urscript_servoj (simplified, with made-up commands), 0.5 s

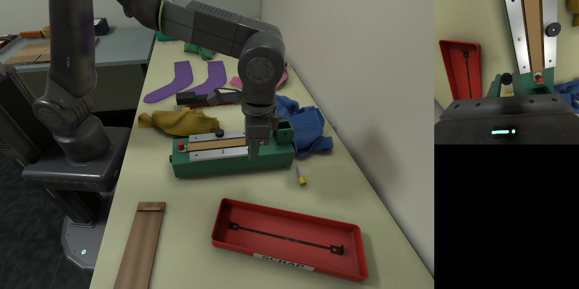R joints 8 41 63 0 75 -10, 629 -141 123, 0 0 -100, -4 100 0, 23. Torso joints 329. Base. Camera 597 -527 529, -10 70 -71, 99 10 -4
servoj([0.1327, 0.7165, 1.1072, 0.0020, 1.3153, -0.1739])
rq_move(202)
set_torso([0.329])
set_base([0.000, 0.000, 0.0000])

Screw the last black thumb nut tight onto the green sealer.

servoj([0.1011, 0.5800, 1.3146, 0.0025, 1.2462, -1.1016])
rq_move(255)
set_base([0.000, 0.000, 0.0001])
